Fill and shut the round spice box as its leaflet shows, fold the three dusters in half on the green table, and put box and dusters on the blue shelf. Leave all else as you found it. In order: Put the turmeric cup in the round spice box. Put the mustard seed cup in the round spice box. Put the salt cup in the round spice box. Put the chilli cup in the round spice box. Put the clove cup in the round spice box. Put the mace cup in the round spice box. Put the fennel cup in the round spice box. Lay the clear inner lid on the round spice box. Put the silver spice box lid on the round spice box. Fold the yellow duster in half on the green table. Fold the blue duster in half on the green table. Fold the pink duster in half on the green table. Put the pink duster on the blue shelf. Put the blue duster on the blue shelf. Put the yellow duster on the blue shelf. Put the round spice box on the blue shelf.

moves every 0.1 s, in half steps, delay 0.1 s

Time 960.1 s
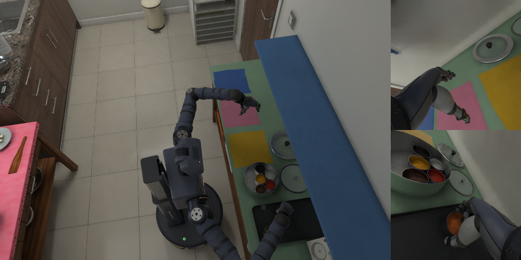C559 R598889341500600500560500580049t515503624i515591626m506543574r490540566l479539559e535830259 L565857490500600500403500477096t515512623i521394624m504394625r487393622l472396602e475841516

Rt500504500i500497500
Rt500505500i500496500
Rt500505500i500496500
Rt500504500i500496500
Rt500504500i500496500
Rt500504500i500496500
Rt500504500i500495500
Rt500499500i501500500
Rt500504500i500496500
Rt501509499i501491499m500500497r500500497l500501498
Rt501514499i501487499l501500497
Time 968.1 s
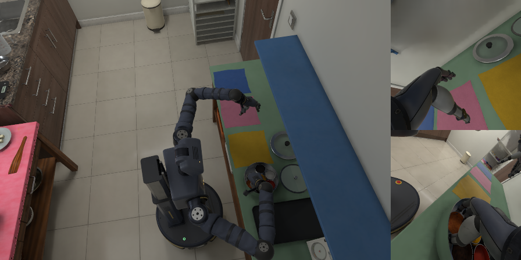C559 R560889382500600500469500595039t515510624i515583626m506545563r490543556l478542551e556826284 L565857490500600500403500477096t515512623i521394624m504394625r487393622l472396602e475841516

Rt500507500i500493500
Rt500501500i500500501
Rt500498500i500501500
R500502500t500497500i500502500
Rt500496500i500503500
Rt500496500i500505500m500499503r500499502l500499501
Rm500499507r501497503l501498505
Rm500498507r500498506l500499504
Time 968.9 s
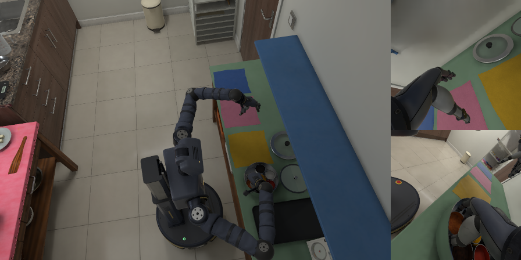C559 R560890382500600500469500595045t515506625i515588626m506544566r490541558l478540552e556826284 L565857490500600500403500477096t515512623i521394624m504394625r487393622l472396602e475841516

Rm500500506r500499504l501498504
Rm500500505l501499504
Rr500500502l501500504
Rr500500502
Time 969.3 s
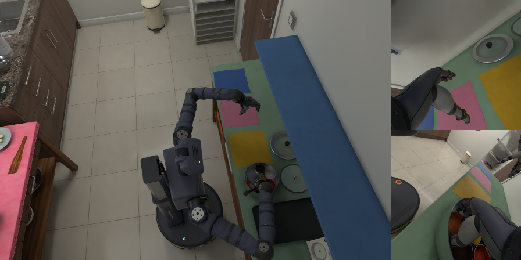C559 R560889382500600500469500595046t515505624i515588626m506543573r490540562l479539558e556826284 L565857490500600500403500477096t515512623i521394624m504394625r487393622l472396602e475841516

Rr500500502l500500502
R500494500t500504500i500498500r500500502
R500482500t500499500i500502500r500500502
R499470499t500499500r500500502
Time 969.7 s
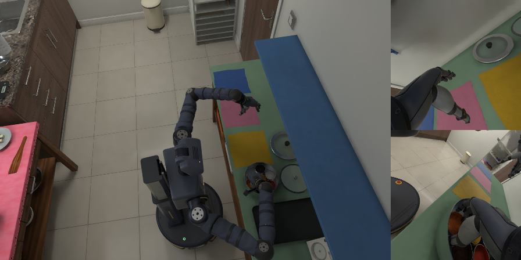C559 R560888382500600500469500595044t515507625i515588626m506544574r490540565l479539560e556825284 L565857490500600500403500477096t515512623i521394624m504394625r487393622l472396602e475841516

R499458499t500497500
R500444497500506500500t500498500
R503432492499512501500t500498500
R509438471499520501500e471472467
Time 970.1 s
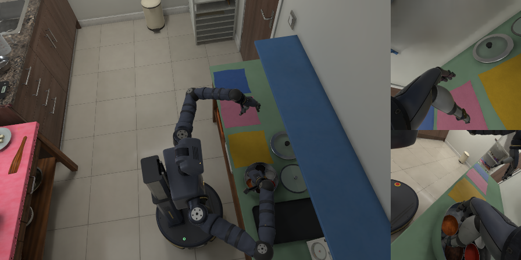C559 R560876381500600500474500596048t515504625i515590626m506544574r490540566l479539560e554821282 L565857490500600500403500477096t515512623i521394624m504394625r487393622l472396602e475841516

R516458440500530500500e451484439
R520478418500536500500e438506422
R523492409501536501500e432520421
R525500408500536500500
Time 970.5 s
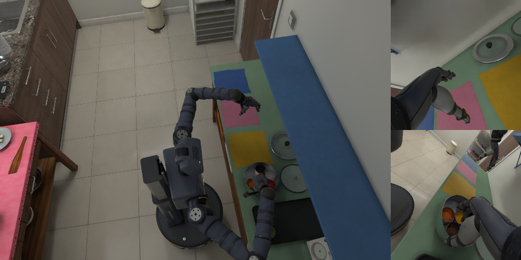C559 R564870366500600500498500600049t515503625i515590626m506544574r490540566l479539560e541821267 L565857490500600500403500477096t515512623i521394624m504394625r487393622l472396602e475841516

R523500409499536501500
R523500409499536501500
R523500409499536499500
R525500408499536499500
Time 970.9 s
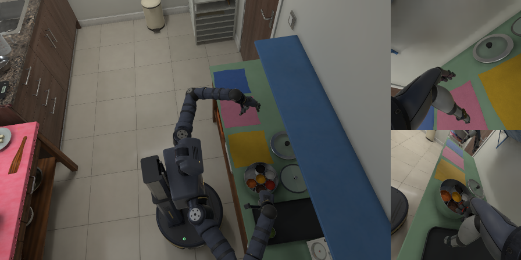C559 R569870346500600500525500597049t515503625i515590626m506544574r490540566l479539560e526830254 L565857490500600500403500477096t515512623i521394624m504394625r487393622l472396602e475841516

R525500408499536501500
R523500409499536501500
R523500409499536499500
R522508416499530499500
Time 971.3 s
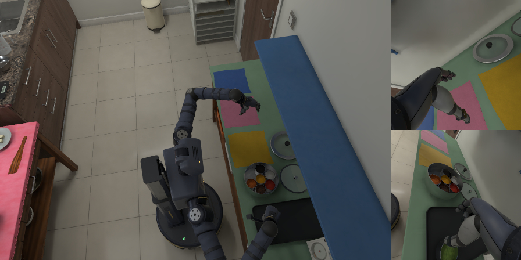C559 R575870326500600501551500586049t515503625i515590626m506544574r490540566l479539560e511838247 L565857490500600500403500477096t515512623i521394624m504394625r487393622l472396602e475841516

R518524427499522501500
R514536450499512501500
R507546475
R503544492
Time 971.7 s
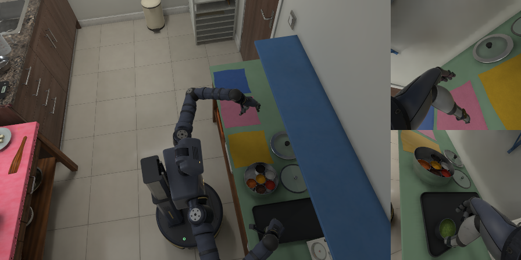C559 R578878314500600500560500580049t515503625i515590626m506544574r490540566l479539560e504843245 L565857490500600500403500477096t515512623i521394624m504394625r487393622l472396602e475841516

R499536499
R500522500
hold
hold
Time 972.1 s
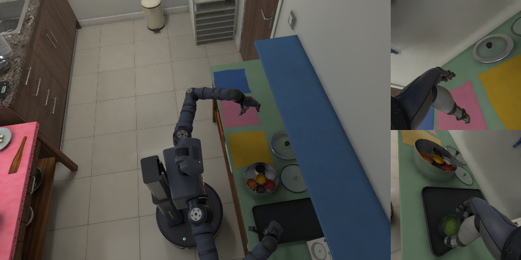C559 R578883314500600500559500580049t515503625i515590626m506544574r490540566l479539560e503843245 L565857490500600500403500477096t515512623i521394624m504394625r487393622l472396602e475841516

hold
R499512501e496508501
R499524501e497510500
R499528499
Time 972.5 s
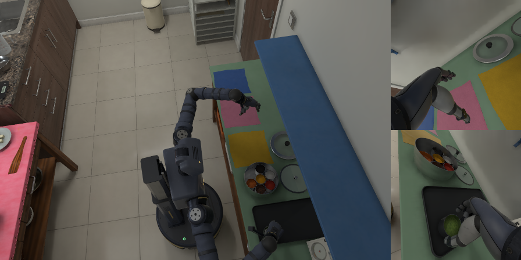C559 R577885314500600500559500581049t515503625i515590626m506544574r490540566l479539560e503844245 L565857490500600500403500477096t515512623i521394624m504394625r487393622l472396602e475842516

R499528499
R500518500
hold
R500500500
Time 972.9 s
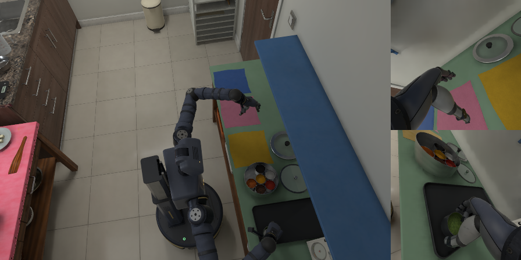C559 R577889314500600500559500581047t515504625i515589626m506544574r490540566l479539560e503844245 L565857490500600500403500477096t515512623i521394624m504394625r487393622l472396602e475842516

hold
Rt500503500i500498500
Rt500504500i500497500
Rt500504500
Rt500504500i500497500
Rt500504500i500497500
Rt500504500i500497500
Rt500503500i500497500
Rt500503500i500497500
Rt500503500i500496500
Rt500499500i500500499
Rt500505500i500496500m500500499r500500499l500500499
Rt501510499i501491499m500500497r500500497l501500497
Rt501513499i501488500
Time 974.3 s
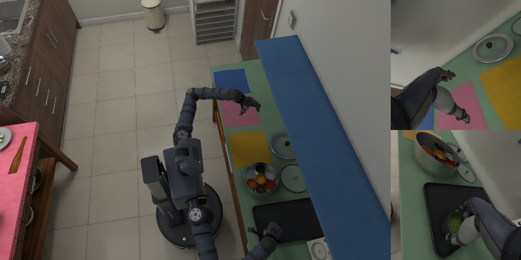C559 R577889314500600500559500580037t515511625i515583625m506544573r490540565l479539559e503844245 L565857490500600500403500477096t515512623i521394624m504394625r487393622l472396602e475842516

Rm500500497r500500497l501501497
Rt500514499i501486499m500500497r500500497l501500497
Rm500500497r500500497l500500498
Rm500500497r500500497l500500498
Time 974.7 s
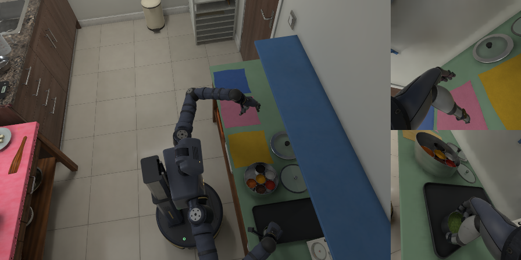C559 R577889314500600500559500581035t515513625i515582626m506544569r490540561l479539555e503844245 L565857490500600500403500477096t515512623i521394624m504394625r487393622l472396602e475842516

R500498500
R500488500t501514498m500500497r500501497l500501498
R500476500
R500460500m500500497l500501498
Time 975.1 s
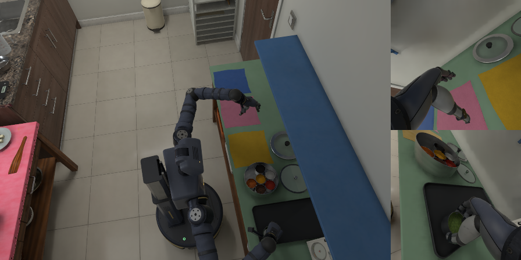C559 R577888314500600500559500580035t515513625i515582626m506544566r490541558l479540553e503844245 L565857490500600500403500477096t515512623i521394624m504394625r487393622l472396602e475842516

R499448501m500501498r499501499
R500436503
R498430507
R496436525r500501499l500501499
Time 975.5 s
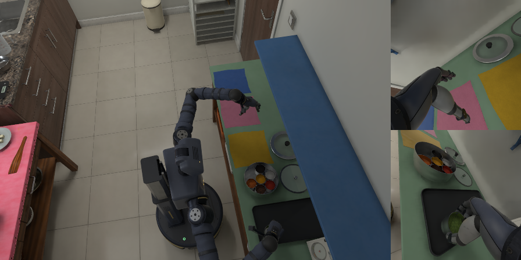C559 R577876314500600500559500580035t515513624i515582626m506545563r490542557l478541552e505843245 L565857490500600500403500477096t515512623i521394624m504394625r487393622l472396602e475842516

R492452548
R488474564
R486490571
R486498574
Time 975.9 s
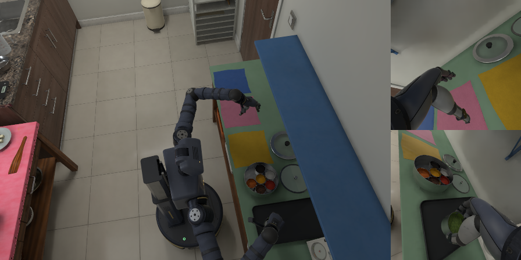C559 R575867325500600500559500580035t515513624i515582626m506545563r490542556l478542551e513837248 L565857490500600500403500477096t515512623i521394624m504394625r487393622l472396602e475842516

R484500576e546466521
R484500576e546462521
R487498576e549458528
R486500574e552460534
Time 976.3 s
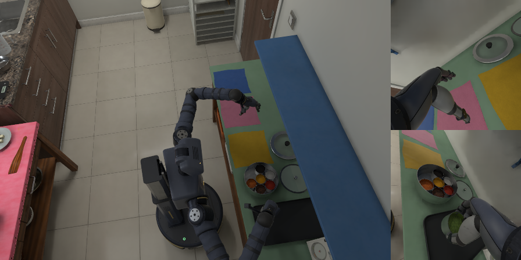C559 R572867342500600500559500580035t515513624i515582626m506545563r490542556l478542551e524829253 L565856490500600500403500477096t515512623i521394624m504394625r487393622l472396602e475841516

R484500576501498499500e552458540
R484500576e554460545
R486500574e554460551
R486500574
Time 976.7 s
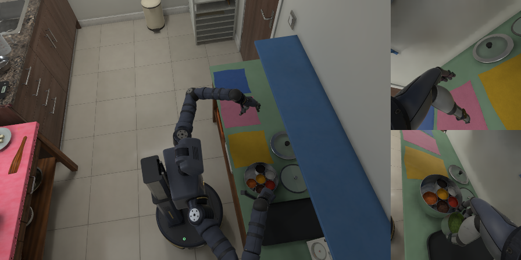C559 R569867358500600500559500581035t515513624i515582626m506545563r490542556l478542551e535820262 L565856490500600500403500477096t515512623i521394624m504394625r487393622l472396602e475841516

R486498574500500500500
R486498574
R487500576
R486500574
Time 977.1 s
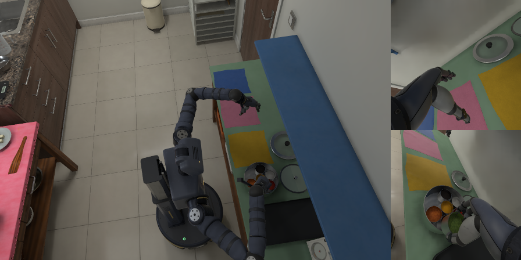C559 R566867374500600499559501581035t515513624i515582626m506545563r490542556l478542551e547813276 L565857490500600500403500477096t515512623i521394624m504394625r487393622l472396602e475841516

R486498574e537468574
R486498574e533468575
R486500574e531476577
R487506563e525484567
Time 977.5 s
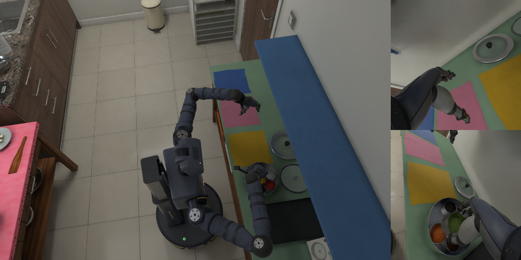C559 R563867391500600499559501581035t515513624i515582626m506545563r490542556l478542551e554806293 L565856490500600500403500477096t515512623i521394624m504394625r487393622l472396602e475841516

R490512549
R494520527
R498522510
R500514500
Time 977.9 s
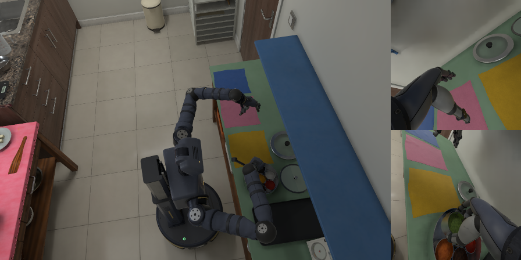C559 R562870400500600499559501581035t515513624i515582626m506545563r490542556l478542551e558806301 L565857490500600500403500477096t515512623i521394624m504394625r487393622l472396602e475841516

hold
hold
R500500500500498500500
hold
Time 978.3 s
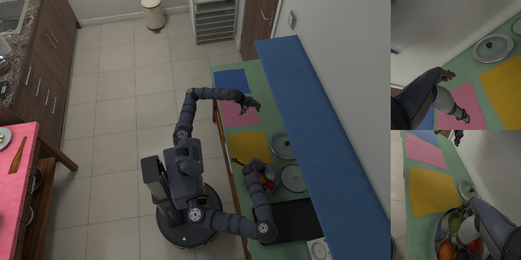C559 R562872400500600500558500581035t515513624i515582626m506545563r490542556l478542551e558807301 L565857490500600500403500477096t515512623i521394624m504394625r487393622l472396602e475841516

hold
hold
R499502499
R496506498
R496508498
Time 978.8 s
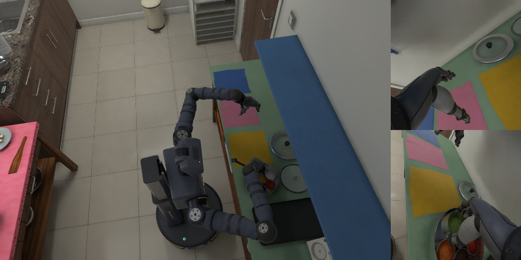C559 R562872400500600500558500582035t515513624i515582626m506545563r490542556l478542551e558807301 L565857490500600500403500477096t515512623i521394624m504394625r487393622l472396602e475841516

R499510499
R500510500
R500510500
R500510500t502513499r500501500
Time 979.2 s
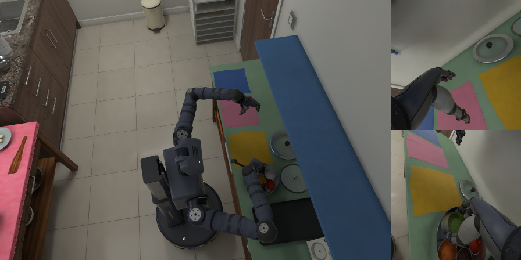C559 R561874400500600500558500582035t515513624i515582626m506545563r490542556l478542551e559808301 L565857490500600500403500477096t515512623i521394624m504394625r487393622l472396602e475841516

R500510500
R500510500
R500510500
R499510499
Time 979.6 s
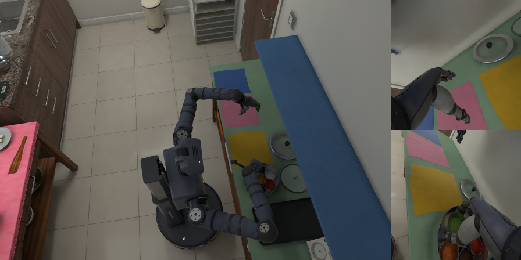C559 R561877400500600500558500581036t516513625i515582626m506545563r490543556l478542551e559810301 L565857490500600500403500477096t515512623i521394624m504394625r487393622l472396602e475841516

R499508499
R500508500
R500510500
R500512500
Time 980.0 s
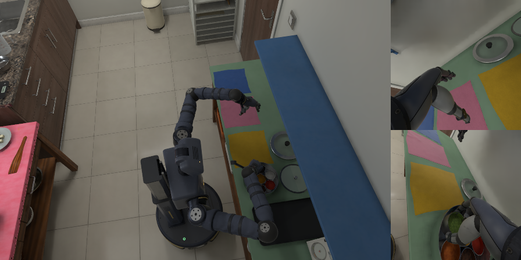C559 R561879400500600500558500582036t516513625i515582626m506545563r490543556l478542551e560811302 L565857490500600500403500477096t515512623i521394624m504394625r487393622l472396602e475841516

R500510500
R500510500
R499510501e501498504
R499510501
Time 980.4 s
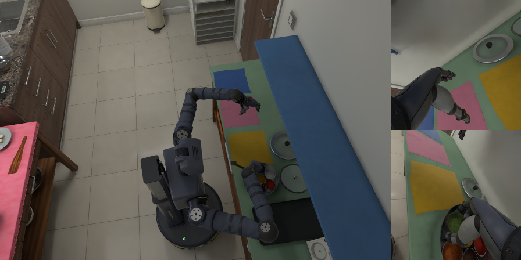C559 R561881400500600500558500581036t516513625i515582626m506545563r490543556l478542551e560812302 L565857490500600500403500477096t515512623i521394624m504394625r487393622l472396602e475841516

R500508500
R500510497t500514498
R500510497
R500510500
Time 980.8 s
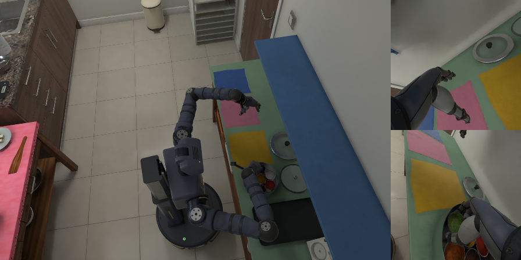C559 R561883399500600500558500582035t516513624i515582626m506545563r490543556l478542551e561813302 L565857490500600500403500477096t515512623i521394624m504394625r487393622l472396602e475841516

R500510500
R500510500
R500510500
R500510500
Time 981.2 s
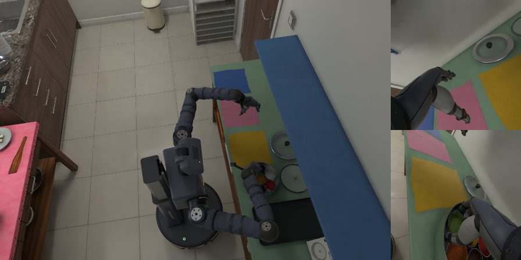C559 R561886399500600500558500582035t516513624i515582626m506545563r490543556l478542551e562815303 L565857490500600500403500477096t515512623i521394624m504394625r487393622l472396602e475841516

R500510500
R500510500
R500508500
R500506500
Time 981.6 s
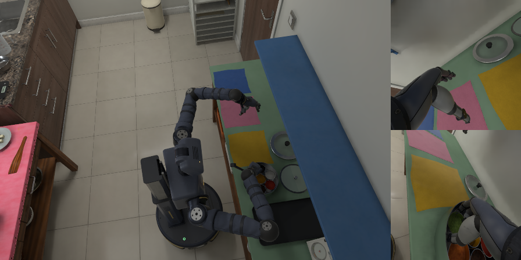C559 R561888400500600500558500582035t516513624i515582626m506545563r490543556l478542551e562816303 L565857490500600500403500477096t515512623i521394624m504394625r487393622l472396602e475841516

R499504499
R499504499
hold
hold
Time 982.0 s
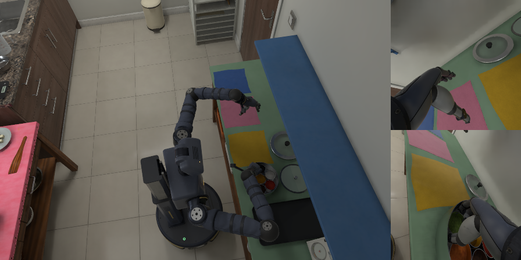C559 R561889399500600500558500582035t516513624i515582626m506545563r490543556l478542551e562817303 L565857490500600500403500477096t515512623i521394624m504394625r487393622l472396602e475841516

R500502500t500510499i501490499
Rt500503500i500497500
Rt500499500i500501500
Rt500498500i500502500
Rt500497500i500503500
Rt500496500i500504500
Rt500496500m500499505r500498503l500499504
Rm500500506r500497504l500499503
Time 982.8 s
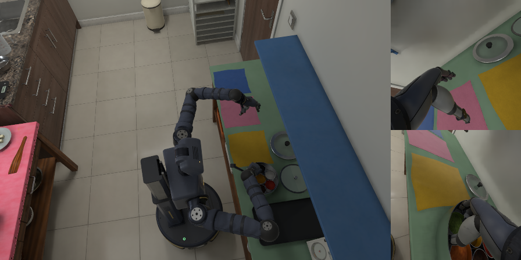C559 R561889399500600500558500581043t516507624i515587626m506544564r490542557l478541552e562817303 L565857490500600500403500477096t515512623i521394624m504394625r487393622l472396602e475841516

Rm500500506r500498506l501498506
Rm500500506l501499503
Rt499500500m500499505l500500503
Rr500500502l500500502
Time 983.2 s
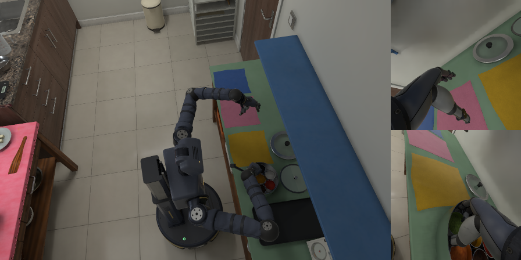C559 R561889399500600500558500581044t516506624i515587626m506544573r490540563l478540557e562817303 L565857490500600500403500477096t515512623i521394624m504394625r487393622l472396602e475841516

Rr500500502
R500498500r500500502
R500488500r500500502l501500501
R500476500t500504500i500497500
R500460500t500512500i500489500
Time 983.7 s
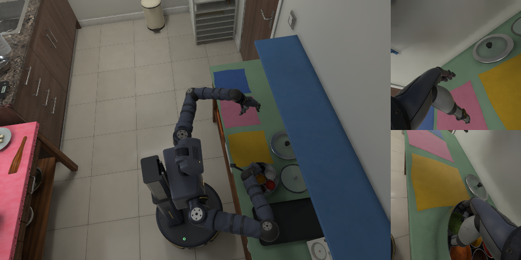C559 R561888400500600500558500581044t515506624i515587626m506543574r490540565l479539559e562815303 L565857490500600500403500477096t515512623i521394624m504394625r487393622l472396602e475841516

R501448499i500489500e485464492
R511440498500502500500t500510500i500489500e481460490
R526436499500506500500t500502500i500497500
R553454496500510500500t500499500i500497500
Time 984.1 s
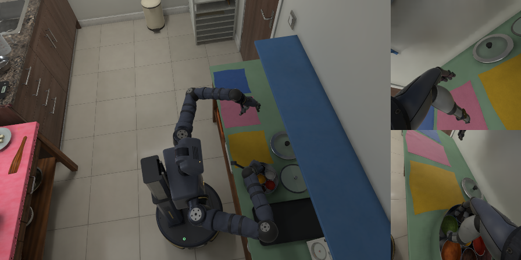C559 R563876399500600500559500581025t515519624i515574626m506543574r490540566l479540559e558808301 L565857490500600500403500477096t515512623i521394624m504394625r487393622l472396602e475841516

R580478493500512500500i500498500
R594494491500514500500t500504499i500493499m500500499r500500499
R595498490500514500500t500503500i500499500m500500501r500500501e504508502
R594500491500514500500t500504500i500497500m500501500r500499500e505508506
